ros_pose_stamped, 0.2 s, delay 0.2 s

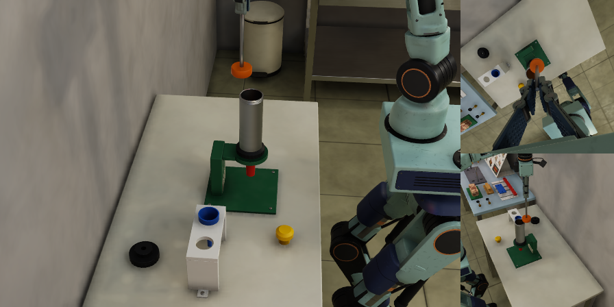R 459 -28 524, 0 0 -100, -30 -95 0, 9. Base. Camera 363 1309 1133, 7 -79 -61, -100 -9 0
pose: {position: {x: 0.4593, y: -0.0285, z: 0.5239}, orientation: {x: 0.988, y: -0.152, z: 0.001, w: 0.001}}
gripper: {position: 0.0085}
base: {forward: 0.0000, left: 0.0000, turn_left: 0.000}

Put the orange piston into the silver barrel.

pose: {position: {x: 0.4360, y: 0.0088, z: 0.5153}, orientation: {x: 1.000, y: -0.013, z: 0.002, w: -0.001}}
gripper: {position: 0.0002}
base: {forward: -0.0001, left: -0.0001, turn_left: 0.000}
